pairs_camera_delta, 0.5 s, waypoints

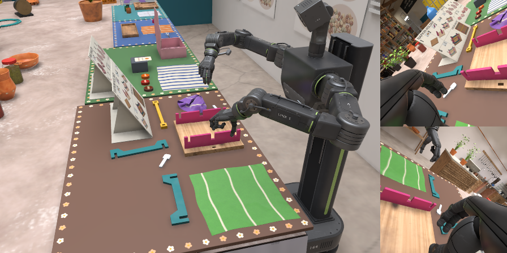R 86 -215 1537, -4 93 37, -38 33 -87, 26, tips 13 20 105, 20 59 105, 5 58 106, -9 34 56, -18 33 50. L 124 15 1213, -8 80 60, 85 37 -37, 58, tips 13 -4 105, 19 -73 105, 5 -75 105, -8 -33 55, -18 -32 50. Base. Camera 851, -2 -85 -52

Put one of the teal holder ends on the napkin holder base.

R: position x=+0 y=+0 z=+0 grip=+1 thumb thumb_x=+0 thumb_y=+0 thumb_z=+0 index index_x=+0 index_y=+0 index_z=+0 middle middle_x=+0 middle_y=+0 middle_z=+0 ring ring_x=+0 ring_y=+0 ring_z=+0 little little_x=+0 little_y=+0 little_z=+0 | L: position x=-147 y=+136 z=-11 rotation rx=-3.2 ry=-26.7 rz=-23.5 grip=-8 thumb thumb_x=+0 thumb_y=-4 thumb_z=+0 index index_x=+0 index_y=+3 index_z=+0 middle middle_x=+0 middle_y=+4 middle_z=+0 ring ring_x=+0 ring_y=+0 ring_z=+1 little little_x=+0 little_y=-1 little_z=+0 | base forward=+0 left=+0 turn_left=+0.0
